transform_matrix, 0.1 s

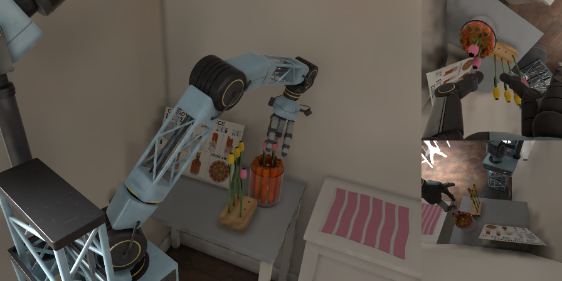R 761 -25 1093, -19 22 -96, -76 -65 0, 34, tips 0 -30 176, 30 125 157, 0 28 178, -30 124 157. Base. Camera -316 -678 1806, 64 57 -51, 68 -74 2
matrix: 0.621 -0.762 -0.186 0.761 -0.729 -0.648 0.220 -0.025 -0.289 -0.001 -0.957 1.093; gripper: 0.034; thumb: 0.000 -0.030 0.176; index: 0.030 0.125 0.157; middle: 0.000 0.028 0.178; ring: -0.030 0.124 0.157
base: 0.000 0.000 0.000

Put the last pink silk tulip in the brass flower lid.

matrix: 0.605 -0.779 -0.167 0.707 -0.752 -0.627 0.204 -0.031 -0.264 0.002 -0.965 1.095; index: 0.030 0.126 0.157; ring: -0.030 0.125 0.157
